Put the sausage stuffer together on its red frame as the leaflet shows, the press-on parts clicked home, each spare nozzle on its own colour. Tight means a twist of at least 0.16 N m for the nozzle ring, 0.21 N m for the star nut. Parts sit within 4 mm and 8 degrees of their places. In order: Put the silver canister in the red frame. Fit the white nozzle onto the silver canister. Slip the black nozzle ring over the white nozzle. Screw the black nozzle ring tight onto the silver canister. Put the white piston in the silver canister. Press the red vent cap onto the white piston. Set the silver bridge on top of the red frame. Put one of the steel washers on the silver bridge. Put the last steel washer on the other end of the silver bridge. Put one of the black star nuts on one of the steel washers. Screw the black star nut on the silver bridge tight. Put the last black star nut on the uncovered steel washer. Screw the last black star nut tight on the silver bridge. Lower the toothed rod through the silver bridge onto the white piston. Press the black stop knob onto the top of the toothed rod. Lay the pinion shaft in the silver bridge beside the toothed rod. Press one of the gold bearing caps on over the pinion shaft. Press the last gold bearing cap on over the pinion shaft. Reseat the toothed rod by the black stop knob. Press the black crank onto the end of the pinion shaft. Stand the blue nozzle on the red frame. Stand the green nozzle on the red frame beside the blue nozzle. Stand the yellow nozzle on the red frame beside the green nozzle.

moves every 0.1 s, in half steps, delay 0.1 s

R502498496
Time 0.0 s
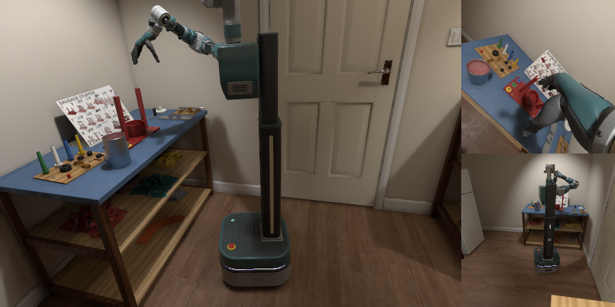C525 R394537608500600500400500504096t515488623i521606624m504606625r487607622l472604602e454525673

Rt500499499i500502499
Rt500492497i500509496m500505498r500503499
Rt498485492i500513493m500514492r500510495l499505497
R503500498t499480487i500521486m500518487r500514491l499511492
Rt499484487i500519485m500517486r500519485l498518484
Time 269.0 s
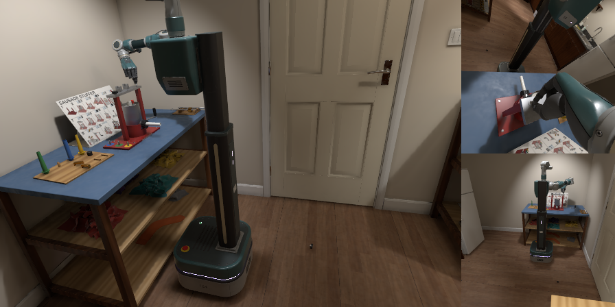C525 R352571668500600499555499417000t516541622i517553623m506544566r490542558l478541553e413518671

Rm500500501r500500501l501500501
Rt500502500i500499500m500499503r500499503l501499502
Rt501509497i501493497r500499502
Rt501514495i502488495m500500499r500500499l500501500
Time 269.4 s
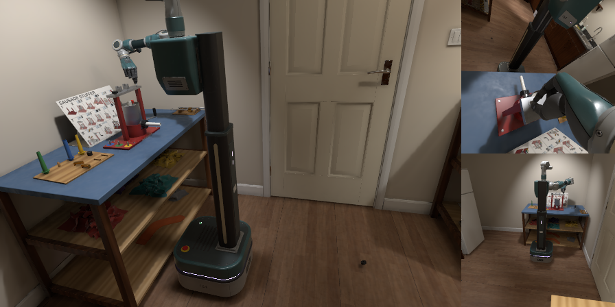C525 R352571668500600499555499417000t515539623i517553624m506544566r490542559l479541553e413518671

Rt501510496i502491496m500500497r500501497l500501498
Rt500500501i500499500
Rt500495502i499506502m500499506r500499506l501498505
Rt499499502i498507502m500500510r500498509l501498508
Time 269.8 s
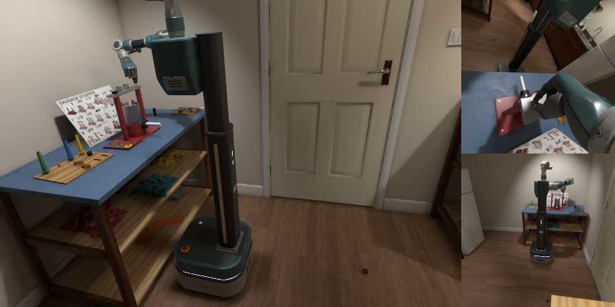C525 R352571668500600499555499417000t515541623i517552624m506544565r490542557l478541552e413518671

Rt500502501i499506502
Rt500504500
R503492497t500501500m500500501
R503476497t500492501i499506500
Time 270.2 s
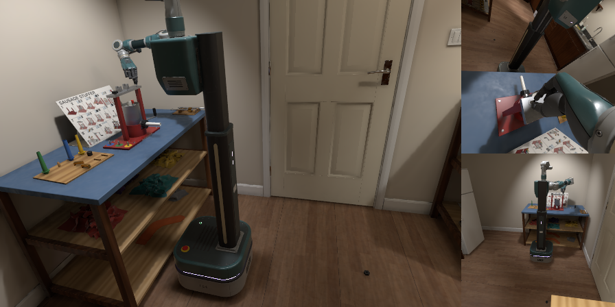C525 R352571668500600499555499417000t515541625i516559626m506544574r490540566l479539560e413518671

R501460496t500480501i499514500
R501450496499500501500t500477499i499518499
R501448496t500483499
R503454497e494476492
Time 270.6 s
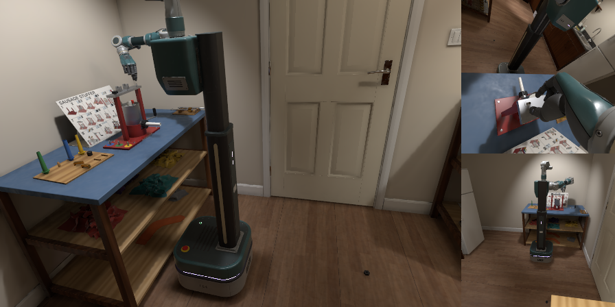C525 R352564668500600499555499417017t515525625i515571626m506544575r490540566l479539560e413515670

R503466497i500502500e494476492
R503482497
hold
hold
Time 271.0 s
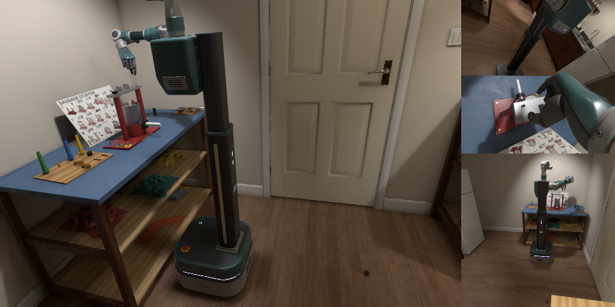C525 R352557668499600498556499417029t515516625i515578625m506544574r490540566l479539560e413511669

hold
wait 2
R503500494
hold
hold
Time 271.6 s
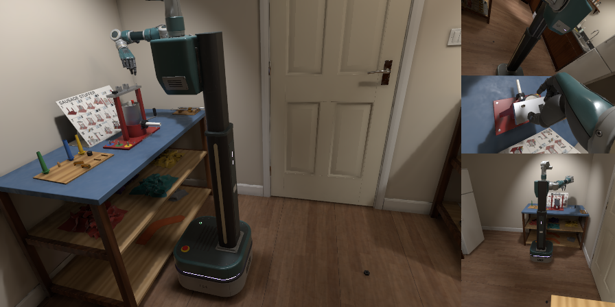C525 R352558668500600498556499417030t515516625i515578625m506544574r490540566l479539560e413511669

hold
B499500499
B496499495
R504498496 B492497489
B486495481
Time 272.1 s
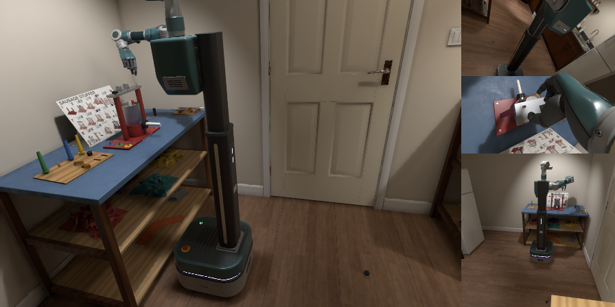C525 R354558669500600498555499416030t515516625i515578625m506544574r490540566l479539560e415511670

B480493474
B475491467
B470489461
B465488455
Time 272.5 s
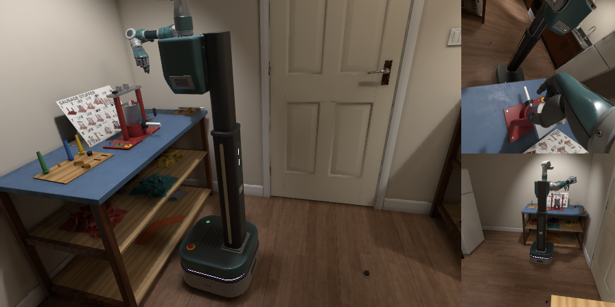C525 R373558677500600498548499412030t515516625i515578625m506544574r490540566l479539560e432511673

B461488450
B457487444
B453485439
B449484434
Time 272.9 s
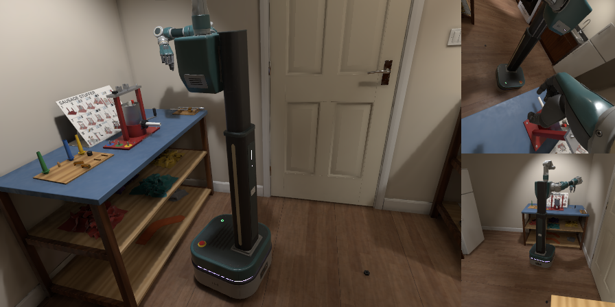C525 R411558688499600498534499406030t515516625i515578625m506544574r490540566l479539560e466511675

B445484429
B442483425
B440482422
B438482420
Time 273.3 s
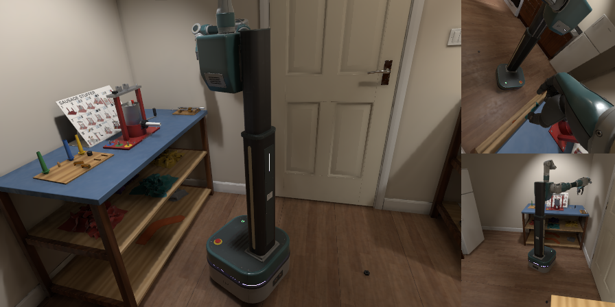C525 R465558694499600499513499401030t515516625i515578625m506544574r490540566l479539560e515511670

B436482417
B434481415
B433481413
B432481413
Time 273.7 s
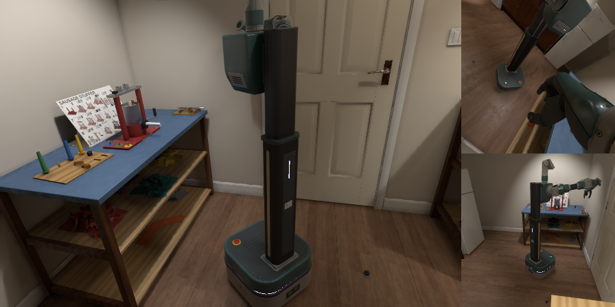C525 R528558686499600499489499401030t515516625i515578625m506544574r490540566l479539560e569511651

B432481413
B433480413
B434481414
B435481416
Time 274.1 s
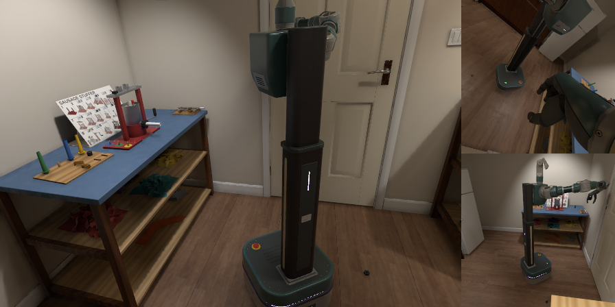C525 R589558662498600499464499407030t515516625i515578625m506544574r490540566l479539560e620511617

B436482418
B439482420
B441483424
B444483428
